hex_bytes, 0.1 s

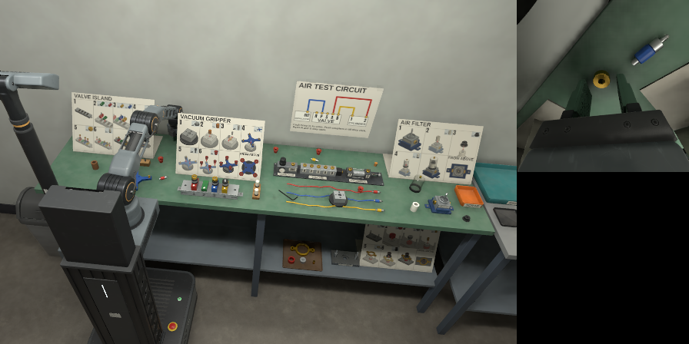R -358 1301 1623, 4 100 5, 81 0 -59, 43. Base. Camera 1323, 4 68 73, 100 -5 0

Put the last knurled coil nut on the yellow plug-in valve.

7FA8038248008008008C1800800800
